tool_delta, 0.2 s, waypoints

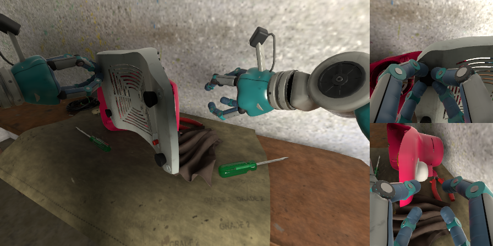R 71 151 366, -60 34 73, 70 66 27, 40, tips 0 -27 123, 27 0 123, 0 26 123, -27 0 123. L -184 106 372, 69 3 72, 46 -79 -41, 13, tips 0 9 121, 15 0 122, 0 -17 122, -10 0 122. Head 26 31. Camera 326, 0 52 85, 100 0 0

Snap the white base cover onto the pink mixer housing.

R499500500500500500499t500500500i500500499m500500500r499500500 L527462492513504499487t500475478i460498463m500542461r538498461
